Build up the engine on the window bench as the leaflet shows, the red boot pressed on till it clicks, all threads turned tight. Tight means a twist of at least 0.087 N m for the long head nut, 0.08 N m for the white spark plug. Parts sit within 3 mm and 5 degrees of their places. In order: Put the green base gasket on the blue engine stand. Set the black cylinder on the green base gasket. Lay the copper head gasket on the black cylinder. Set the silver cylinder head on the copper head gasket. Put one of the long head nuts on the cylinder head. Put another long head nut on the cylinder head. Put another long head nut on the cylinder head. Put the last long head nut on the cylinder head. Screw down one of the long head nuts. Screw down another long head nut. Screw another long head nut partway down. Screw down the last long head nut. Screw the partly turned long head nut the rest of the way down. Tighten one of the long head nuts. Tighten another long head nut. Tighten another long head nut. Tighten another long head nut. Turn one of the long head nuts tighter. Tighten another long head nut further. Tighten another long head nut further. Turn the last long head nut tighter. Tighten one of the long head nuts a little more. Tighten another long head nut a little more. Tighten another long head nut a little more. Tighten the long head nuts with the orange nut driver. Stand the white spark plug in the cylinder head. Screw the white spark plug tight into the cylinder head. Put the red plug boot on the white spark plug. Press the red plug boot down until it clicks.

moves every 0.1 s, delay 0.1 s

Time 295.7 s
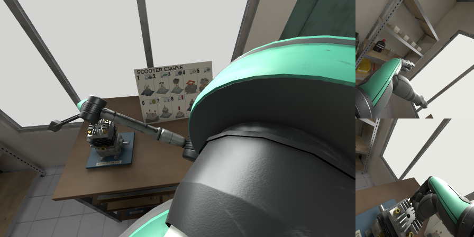C547 R411613352483597519440474576000t521544580i517547624m506544575r490540566l478539560e515599313 L361531212493509599599515505096t515512623i521394624m504394625r487393622l472396602e441598164 E446548

R502525503497526496500i498509502e481497495
R502525504497516496500i498509502e490497500
hold
R503525504498502497500
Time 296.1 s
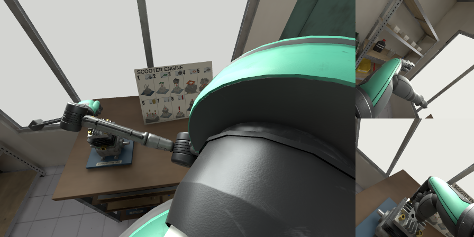C547 R411613351489597522464475590000t521544580i517547624m506544575r490540566l478539560e507598310 L361531212493509599599515505096t515512623i521394624m504394625r487393622l472396602e441598164 E446548

hold
Ri498510502
R503523505i498511502
R503516504497501496500e502499505
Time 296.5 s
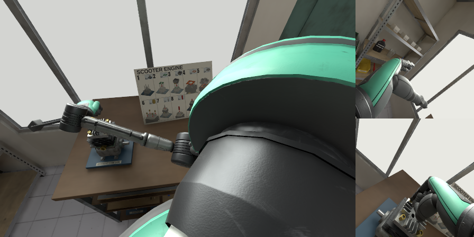C547 R411613351488597523465474590000t521544580i517548624m506544575r490540566l478539560e506598310 L361531212493509599599515505096t515512623i521394624m504394625r487393622l472396602e441598164 E446548

R503508503i497512503e501497507
R503501504
R503496504i498509502
R501491502i498507500
